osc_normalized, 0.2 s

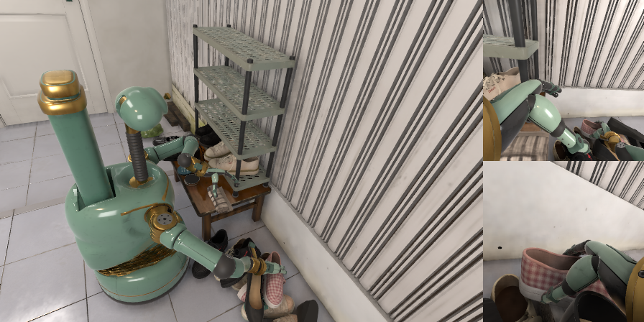R 480 -330 116, 41 28 -87, 72 -68 12, 74, tips 13 -4 105, 18 83 105, 4 83 105. L 344 -102 442, 19 -76 -62, -97 -24 0, 81, tips 13 16 100, 17 -95 101, 3 -94 103. Camera -5 -727 1150, 42 66 -62, 88 -47 9

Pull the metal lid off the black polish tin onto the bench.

[0.003, -0.016, -0.004, -0.014, -0.040, 0.000, -0.62, 0.000, 0.020, 0.000, 0.001, -0.032, 0.000, 0.001, -0.030, 0.000, 0.000, 0.000, 0.000, 0.000, 0.000, 0.000, -1.00, 0.000, 0.000, 0.000, 0.000, 0.000, 0.000, 0.000, 0.000, 0.000]
